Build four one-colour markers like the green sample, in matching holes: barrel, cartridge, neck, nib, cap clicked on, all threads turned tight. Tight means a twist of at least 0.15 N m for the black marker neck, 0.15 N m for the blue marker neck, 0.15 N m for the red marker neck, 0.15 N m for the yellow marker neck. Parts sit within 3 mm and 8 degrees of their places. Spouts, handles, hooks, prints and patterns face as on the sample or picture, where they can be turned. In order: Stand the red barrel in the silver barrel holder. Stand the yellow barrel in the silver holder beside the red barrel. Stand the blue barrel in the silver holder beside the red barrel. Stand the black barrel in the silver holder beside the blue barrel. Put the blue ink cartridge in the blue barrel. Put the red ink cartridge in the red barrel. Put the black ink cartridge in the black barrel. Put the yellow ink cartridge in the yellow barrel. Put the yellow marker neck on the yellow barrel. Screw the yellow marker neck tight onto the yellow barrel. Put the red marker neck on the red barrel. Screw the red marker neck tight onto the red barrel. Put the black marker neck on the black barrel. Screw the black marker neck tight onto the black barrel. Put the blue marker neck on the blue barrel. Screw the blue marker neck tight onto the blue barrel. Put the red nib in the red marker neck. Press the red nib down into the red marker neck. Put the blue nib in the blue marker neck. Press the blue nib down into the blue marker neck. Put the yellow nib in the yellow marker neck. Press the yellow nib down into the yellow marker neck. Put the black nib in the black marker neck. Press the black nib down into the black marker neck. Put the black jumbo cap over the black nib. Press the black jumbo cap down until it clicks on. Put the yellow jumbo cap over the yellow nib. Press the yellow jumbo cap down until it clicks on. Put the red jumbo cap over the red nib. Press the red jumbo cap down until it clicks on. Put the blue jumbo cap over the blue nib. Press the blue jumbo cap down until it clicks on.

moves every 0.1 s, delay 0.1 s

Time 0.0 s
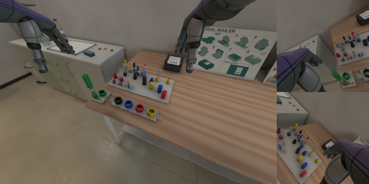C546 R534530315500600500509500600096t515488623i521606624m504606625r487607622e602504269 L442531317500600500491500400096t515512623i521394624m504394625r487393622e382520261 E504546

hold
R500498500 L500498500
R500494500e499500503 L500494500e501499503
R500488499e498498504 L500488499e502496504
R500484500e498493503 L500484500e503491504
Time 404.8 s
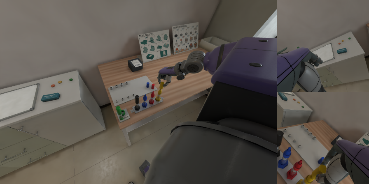C550 R539601352499600501433498575009t515530624i516563626m507545563r490542556e610525290 L383534256500600500570500429096t515512623i521394624m504394625r487393622e391532180 E455550

R500511500501500501500
R500514501e499508502
R500515501
R500513500
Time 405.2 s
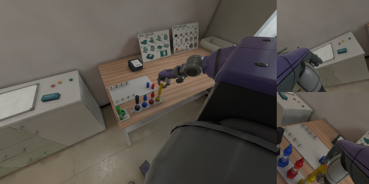C550 R539606352498600502433497575009t515530624i516563626m507545563r490542556e610526291 L383533256500600500570500429096t515512623i521394624m504394625r487393622e391532180 E455550

R500510500
R500508500
R500505500
hold
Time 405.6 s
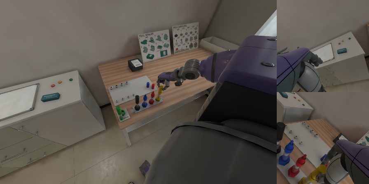C550 R539610352498600502433497574009t515530624i516563626m507545563r490542556e609528292 L383533256500600500570500429096t515512623i521394624m504394625r487393622e391532180 E455550

R500501500
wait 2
R500499500t500510497i501491497
Rt500503499i500497499
R501499500t500499500i500501500
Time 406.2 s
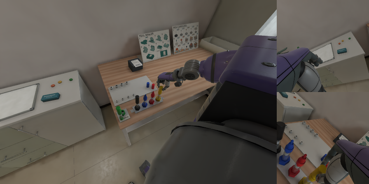C550 R539610352498600502433497575009t515530624i516563626m507545563r490542556e609528293 L383533256500600500570500429096t515512623i521394624m504394625r487393622e391532180 E455550

R501498500t500499500i500501500
R500494500t500498500i500502500
R499491500499500499500t500498500i500502500
R500489499t500495500i500505500m500500502r500499501
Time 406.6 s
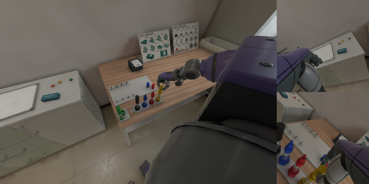C550 R539609352498600502433497575012t515528624i515566626m507545563r490542556e609527292 L383533256500600500570500429096t515512623i521394624m504394625r487393622e391532180 E455550

R501488498m500499505r500499505
R505490495499500499500t500497500m500498507
R508495492m500499507r500499506
R507500491m500500506r500499505
